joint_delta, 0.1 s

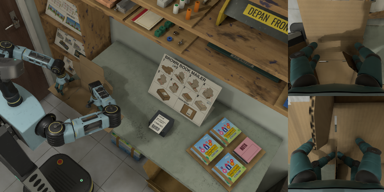R joints 82 31 -107 96 83 -71 -24, 443 -97 16, -4 0 -100, -2 100 0, 93, tips 20 -53 131, 19 55 132, -19 7 126, -19 -7 125. L joints 79 50 -101 112 -107 74 67, 425 175 35, 5 0 -100, 100 2 5, 89, tips 18 53 131, 19 -53 131, -19 -53 131, -19 54 131. Torso joints 775. Base. Camera -183 -880 1541, 48 33 -82, 61 -79 4

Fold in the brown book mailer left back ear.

R495497495495493505501485t501505501i500490502m500488494r500512493 L495410500468522516552501t500500500i500500500m500500500r500499500 B500500500
